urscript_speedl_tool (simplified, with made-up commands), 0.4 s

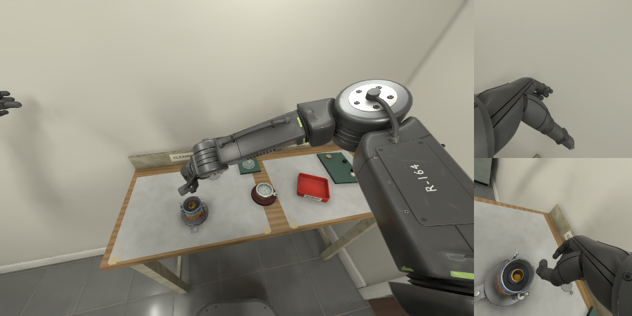R -138 416 305, -1 100 -1, -73 0 68, 6, tips 32 34 93, 14 67 99, 5 37 77, -7 33 62, -18 32 52. L -514 153 348, 55 22 81, 83 -3 -56, 81, tips 13 10 103, 18 -89 104, 3 -90 105, -11 -90 102, -24 -88 86. Base. Camera 519, 0 69 72, 100 0 0

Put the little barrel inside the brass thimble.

right: speedl(in_tool([0.000, 0.000, 0.000, 0.00, 0.00, 0.00]), a=5)
right: rq_move(179)
right: set_thumb([-0.003, 0.091, -0.060])
right: set_index([0.016, 0.066, -0.039])
right: set_middle([0.000, 0.177, -0.031])
right: set_ring([-0.016, 0.206, 0.006])
right: set_little([-0.044, 0.168, 0.031])
left: speedl(in_tool([0.000, 0.000, 0.000, 0.00, 0.00, 0.00]), a=5)
left: rq_move(0)
left: set_thumb([0.000, 0.000, 0.000])
left: set_index([0.000, 0.000, 0.000])
left: set_middle([0.000, 0.000, 0.000])
left: set_ring([0.000, 0.000, 0.000])
left: set_little([0.000, 0.000, 0.000])
set_base([0.000, 0.000, 0.000])
